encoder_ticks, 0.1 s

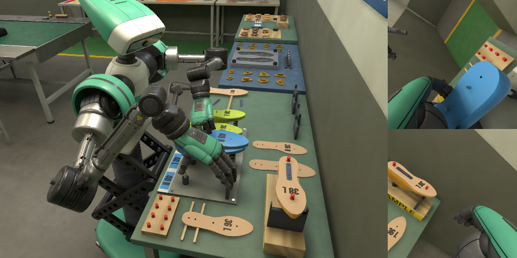R joints 31 71 20 112 75 -102 15, 429 -430 332, 0 0 -100, 100 0 0, 96, tips 15 -12 123, 21 106 124, 4 106 125, -13 107 122, -28 104 102. L joints 95 19 -77 116 73 -67 4, 367 -135 216, 29 1 -96, 0 100 1, 60, tips 15 -11 124, 24 -83 125, 7 -87 125, -10 -42 56, -22 -42 51. Torso joints 234. Base. Camera 530 -924 802, -20 80 -56, 97 23 -3
2405,2860,2280,3325,2904,883,2220,96,15,-12,123,21,106,124,4,106,125,-13,107,122,-28,104,102,3125,2266,1167,3371,2880,1286,2089,60,15,-11,124,24,-83,125,7,-87,125,-10,-42,56,-22,-42,51,234,0,0,2048

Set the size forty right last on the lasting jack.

2404,2859,2281,3327,2903,883,2221,96,15,-12,123,21,106,124,4,106,125,-13,107,122,-28,104,102,3101,2240,1114,3370,2813,1323,2126,45,16,-40,119,23,-67,123,6,-73,123,-11,-42,56,-21,-42,52,235,0,0,2048
